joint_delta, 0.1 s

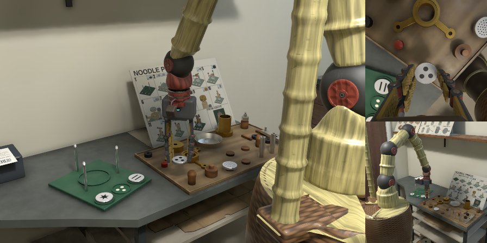R joints -19 14 38 102 -2 27 58, 484 155 887, 0 -2 -100, -60 -80 1, 45. Torso joints 261. Base. Camera -429 566 1372, 85 -39 -35, -41 -91 1

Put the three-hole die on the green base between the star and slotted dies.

R427531491463509514535490 B500500500
